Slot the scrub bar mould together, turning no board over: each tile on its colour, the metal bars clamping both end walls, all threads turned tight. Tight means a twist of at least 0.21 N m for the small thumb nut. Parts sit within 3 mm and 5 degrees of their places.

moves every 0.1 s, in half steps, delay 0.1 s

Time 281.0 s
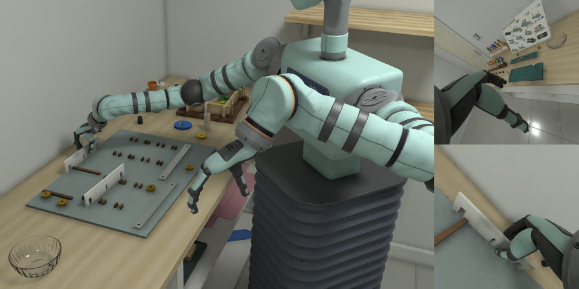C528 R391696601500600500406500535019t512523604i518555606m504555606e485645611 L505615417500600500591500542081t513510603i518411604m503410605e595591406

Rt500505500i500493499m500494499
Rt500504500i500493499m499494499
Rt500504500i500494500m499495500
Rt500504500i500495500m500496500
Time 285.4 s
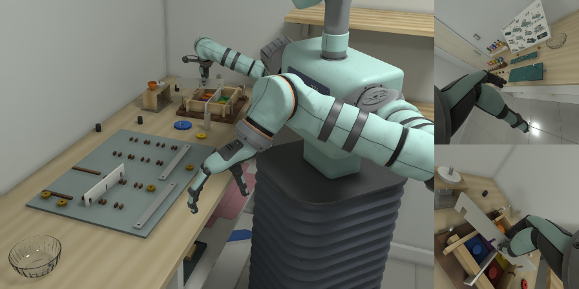C528 R495671708500600499514501599000t513532604i516544605m504544605e559645656 L505615417500600500591500542081t513510603i518411604m503410605e595591406

R560512562501522498500
R547522546501518498500
R528524526500510500500
R511522509
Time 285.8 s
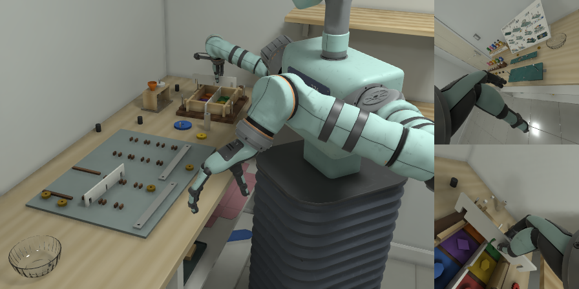C528 R507675721500600499529501596000t513532604i516544605m504544605e561644656 L505615417500600500591500542081t513510603i518411604m503410605e595591406

R503512503
R501502498503500500500
R501496498
hold
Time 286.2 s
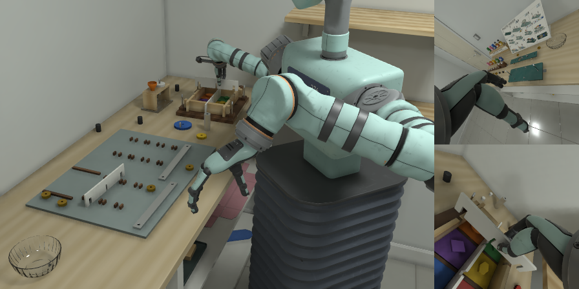C528 R507678721500600500530500595000t513532604i516544605m504544605e561644656 L505615417500600500591500542081t513510603i518411604m503410605e595591406

hold
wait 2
R501496498502498501500
R501498498503496503500t501515494m499496498
R503500500506496502500
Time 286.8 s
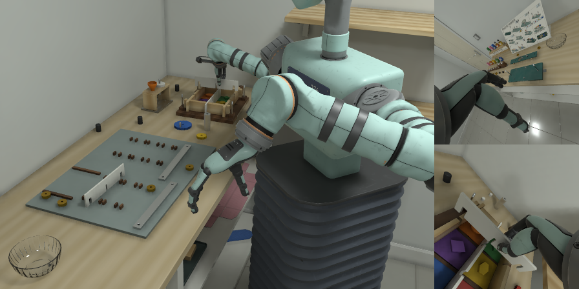C528 R507678721500600501529499596000t513532604i516544605m504544605e562644656 L505615417500600500591500542081t513510603i518411604m503410605e595591406

R504502498506496502500
R504504498506496502500m500497499
R501506498
R501508498
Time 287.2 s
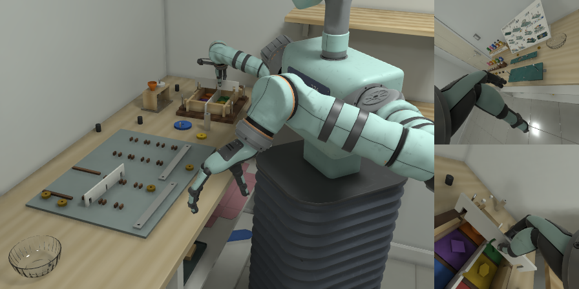C528 R508679721498600505526495596000t512532604i516544605m503545605e564645654 L505615417500600500591500542081t513510603i518411604m503410605e595591406

R502508501
R502508501
R501508498
R501508498
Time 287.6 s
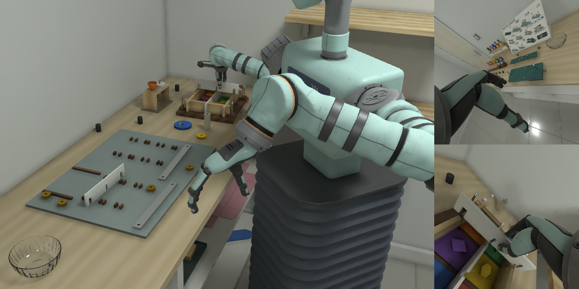C528 R508681722498600505526495596000t512532604i516544605m503545605e564646654 L505615417500600500591500542081t513510603i518411604m503410605e595591406

R501504498
hold
hold
hold
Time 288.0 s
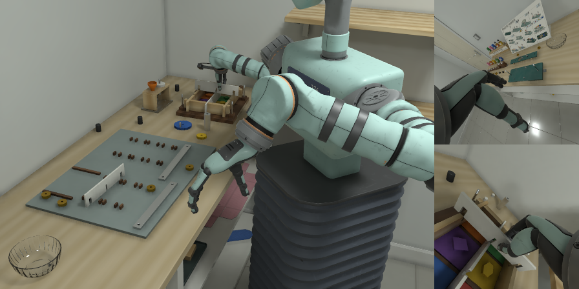C528 R508683721498600505526495596000t512532604i516544605m503545605e564646654 L505615417500600500591500542081t513510603i518411604m503410605e595591406

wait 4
R501498498500502500500
hold
hold
R503496500503502500500
R504496498
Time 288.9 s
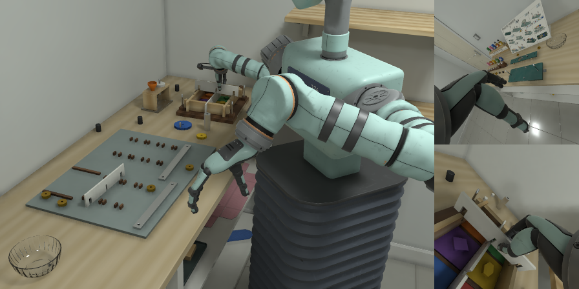C528 R508683721498600506527495596000t512532604i516544605m503545605e564647654 L505615417500600500591500542081t513510603i518411604m503410605e595591406

R503498497500500500500
hold
R500496500t500515494m501496498
hold
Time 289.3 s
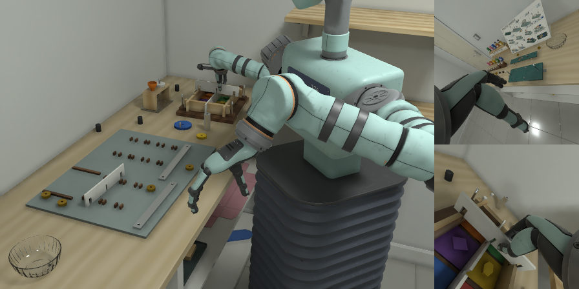C528 R508683721498600506528494596000t512532604i516544605m503545605e564647654 L505615417500600500591500542081t513510603i518411604m503410605e595591406

R499496502
hold
R500498500
hold
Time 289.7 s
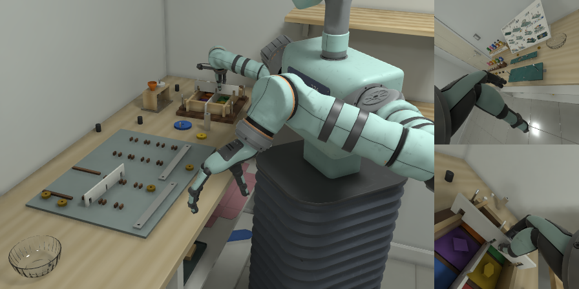C528 R507683721498600506528495596000t511532604i516544605m503545605e564647654 L505615417500600500591500542081t513510603i518411604m503410605e595591406

R501496498
R504496498
hold
hold
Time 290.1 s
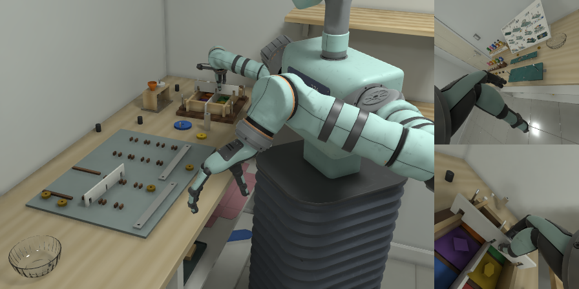C528 R508683721498600506528495596000t511532604i516544605m503545605e564647654 L505615417500600500591500542081t513510603i518411604m503410605e595591406

hold
Rt502514494m500494497
hold
hold
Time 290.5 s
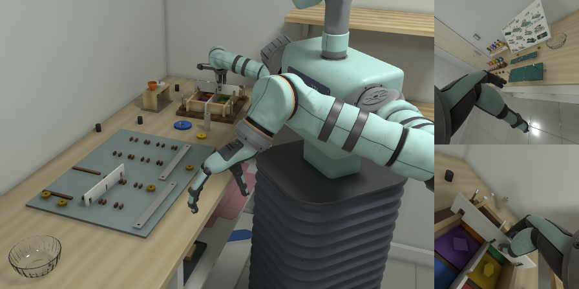C528 R508683721498600506528495596000t511532604i516544605m503545605e564647654 L505615417500600500591500542081t513510603i518411604m503410605e595591406

Rm501496498
hold
hold
R501496498501502498500
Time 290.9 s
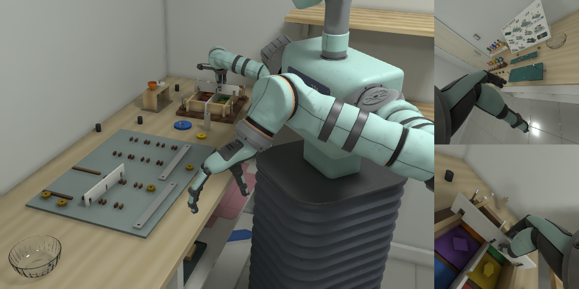C528 R508683721498600506528495596000t511532604i516544605m503545605e564647654 L505615417500600500591500542081t513510603i518411604m503410605e595591406

R500498500503504497500
R498502499503506497500
R501504498501506498500m500495498
R501506498e499498502
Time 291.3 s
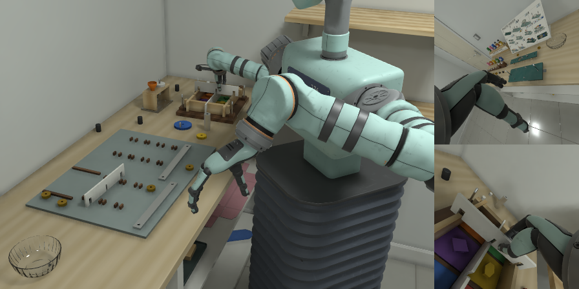C528 R508684721501600508531493595000t511532604i516544605m503545605e562648653 L505615417500600500591500542081t513510603i518411604m503410605e595591406

R501508498
R501508498
R500508500
R500508500
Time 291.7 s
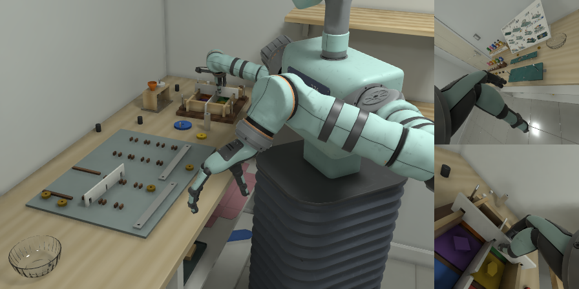C528 R507687721501600508531493595000t511532604i516544605m503545605e562648653 L505615417500600500591500542081t513510603i518411604m503410605e595590406

R501506498
R503506500
hold
hold
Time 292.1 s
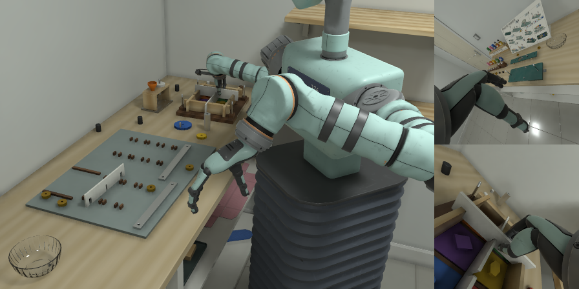C528 R507689721501600508531493595000t511532604i516544605m503545605e562648653 L505615417500600500591500542081t513510603i518411604m503410605e595590406

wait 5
R501498498
R500502500
R500504500500500497500
R500506500
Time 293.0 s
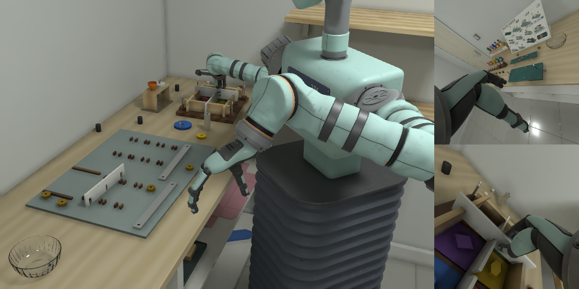C528 R507689721501600508531493595000t511532604i516544605m503545605e562648653 L505615417500600500591500542081t513510603i518411604m503410605e595590406

R501506498t503514495m501495497
R503506500
R503504500
R501502498
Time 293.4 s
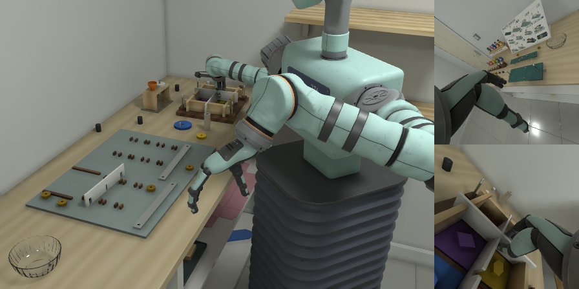C528 R507692721502600507531492595000t512531604i516544605m504544605e561649653 L505615417500600500591500542081t513510603i518411604m503410605e595590406

R500502500
hold
R501498498
R501498498
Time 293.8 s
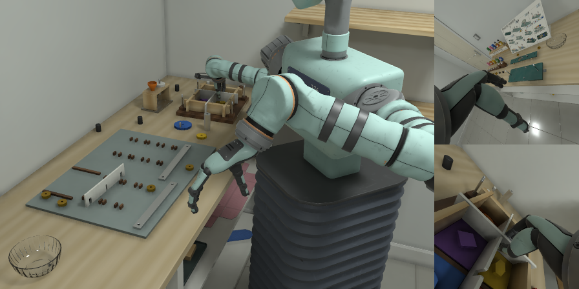C528 R507693721502600507531492595000t512531604i516544605m504544605e561649653 L505615417500600500591500542081t513510603i518411604m503410605e595590406

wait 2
R503498500
hold
R501498498
hold
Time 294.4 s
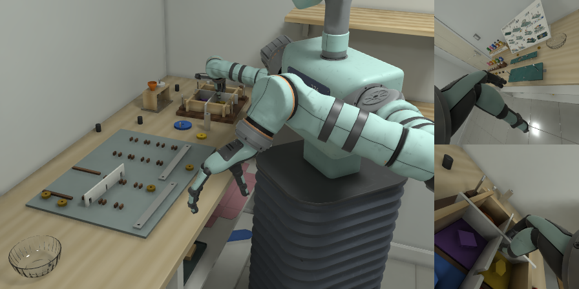C528 R507693721502600507531492595000t512531604i516544605m504544605e561649653 L505615417500600500591500542081t513510603i518411604m503410605e595590406

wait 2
Rt501510497i501493497m500497498
Rt500502500i500498500m500499500
Rt500499500i500501500m500501500
Rt500499500i499501500m500501500
Rt500498499i499502499m500502499
Rt500498500i499502500m500503500
Rt500495500i500507500m500506500
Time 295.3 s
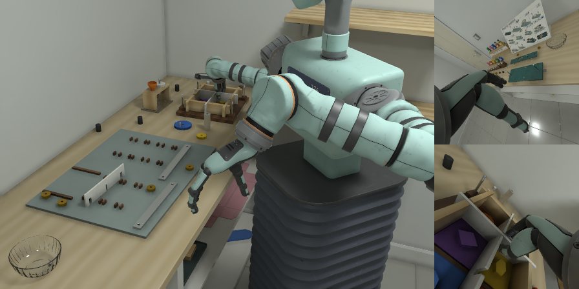C528 R507693721502600507531492595005t512529604i516546605m504547604e561649653 L505615417500600500591500542081t513510603i518411604m503410605e595590406

Rt501496500i501506500
Rt501498500i502505500
Rm500502500
Rm500501501
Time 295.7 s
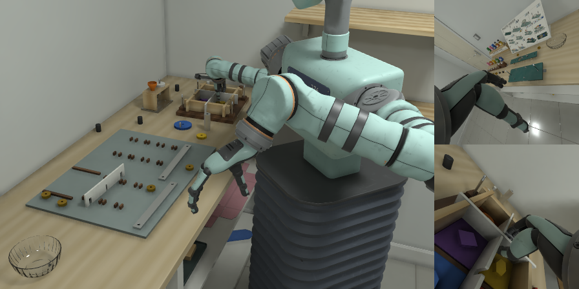C528 R507693721502600507531492595014t513525604i517553605m503552605e561649653 L505615417500600500591500542081t513510603i518411604m503410605e595590406

hold
hold
R502494501
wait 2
R501486498
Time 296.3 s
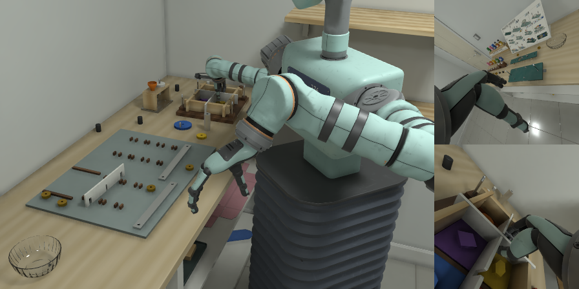C528 R507693721502600507531492595015t513526604i517553605m503553606e561649653 L505615417500600500591500542081t513510603i518411604m503410605e595590406

R501472498
R501460498
R503454500
R503458500
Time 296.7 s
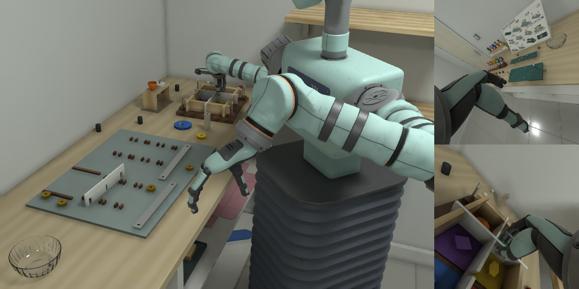C528 R507685721502600507531492595015t513526604i517553605m503553606e561648654 L505615417500600500591500542081t513510603i518411604m503410605e595590406

R501468498e501488508
R500482500
R500492500
hold
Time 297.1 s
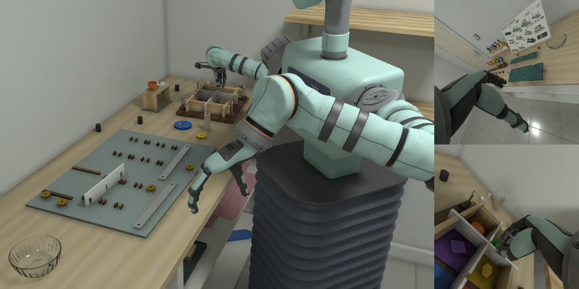C528 R507681721502600507531492595015t513526604i517553605m503553606e562646655 L505615417500600500591500542081t513510603i518411604m503410605e595591406

hold
hold
Re510478513
Re518452525
Re517442527
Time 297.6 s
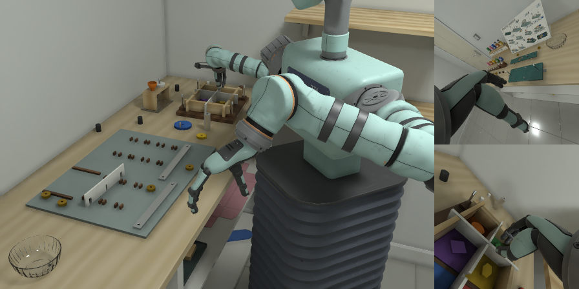C528 R507681721502600508531492595015t513526604i517553605m503553606e564641657 L505615417500600500591500542081t513510603i518411604m503410605e595591406

Re511450522
hold
hold
hold
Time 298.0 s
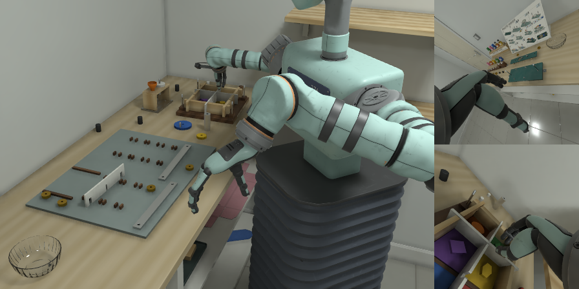C528 R507681721502600507531492595015t513526604i517553605m503553606e565635660 L505615417500600500591500542081t513510603i518411604m503410605e595591406

hold
R498486493t500497500i500503500m500503499
R494476482499496502500
R482480459499490502500m500502500e510494500
R468488435498484499500e508498499
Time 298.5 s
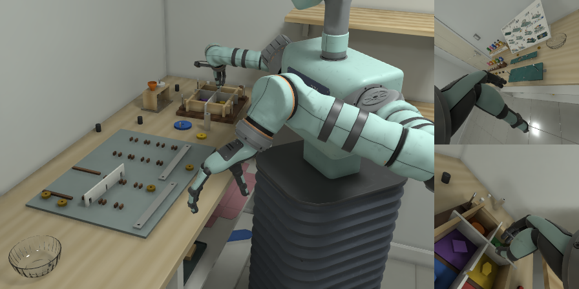C528 R506679718501600507529493595019t513523604i517555605m503555605e566634660 L505615417500600500591500542081t513510603i518411604m503410605e595591406

R459492418498480499500
R454496408498476499500
R452498404498476499500
R452498404497476500500
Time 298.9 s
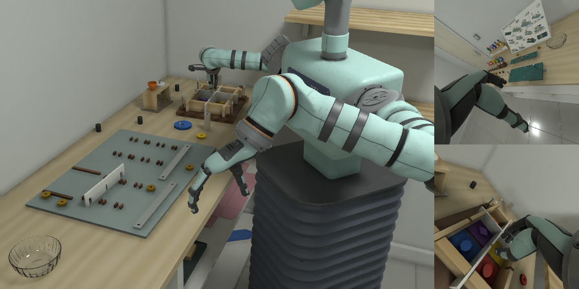C528 R498678703501600507516493599020t513523604i517556605m503555605e567635659 L505615417500600500591500542081t513510603i518411604m503410605e595591406

R452496404497476500500
R452498404497476500500
R453498405497476500500e463506501
R452496407496476499500
